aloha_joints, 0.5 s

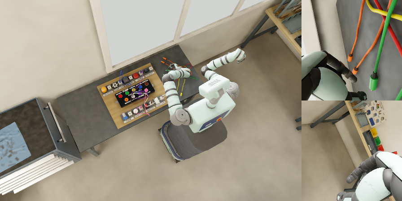R joints 69 5 65 133 -36 -122 8, 270 -521 1058, -25 -4 -97, 17 -99 0, 11, tips 13 23 104, 13 55 105, 5 37 62. L joints 101 9 -111 78 70 -92 93, 555 -22 861, 36 63 -69, -86 50 0, 11, tips 13 -23 104, 13 -56 105, 5 -37 62. Torso joints 242. Base. Camera -150 704 2694, 26 -22 -94, -47 -88 7
[1.760, 0.156, -1.936, 1.362, 1.214, -1.605, 1.628, 0.13, 0.013, -0.023, 0.104, 0.013, -0.056, 0.105, 0.005, -0.037, 0.062, 1.198, 0.081, 1.139, 2.314, -0.631, -2.126, 0.143, 0.13, 0.013, 0.023, 0.104, 0.013, 0.055, 0.105, 0.005, 0.037, 0.062, 0.242, 0.000, 0.000, 0.000]

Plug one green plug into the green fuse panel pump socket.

[1.689, 0.112, -1.961, 1.279, 1.152, -1.565, 1.621, 0.14, 0.013, -0.022, 0.104, 0.013, -0.055, 0.105, 0.005, -0.037, 0.062, 1.198, 0.081, 1.139, 2.314, -0.631, -2.127, 0.143, 0.13, 0.013, 0.023, 0.104, 0.013, 0.056, 0.105, 0.005, 0.037, 0.062, 0.242, 0.000, 0.000, 0.000]
